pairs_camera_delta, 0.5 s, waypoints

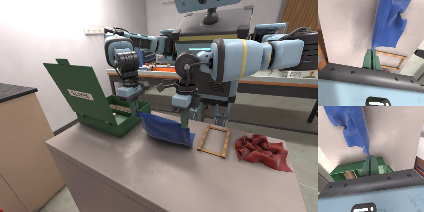R -102 27 617, 6 90 44, -48 41 -78, 2. L 92 64 518, 5 90 44, 49 -40 77, 3. Base. Camera 420, -5 -90 -44

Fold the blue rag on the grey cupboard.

R: position x=+3 y=-33 z=-11 rotation rx=+2.2 ry=-5.5 rz=+11.4 | L: position x=+1 y=-33 z=-10 rotation rx=-5.0 ry=+0.2 rz=-1.1 grip=+3 | base forward=+0 left=+0 turn_left=+0.0
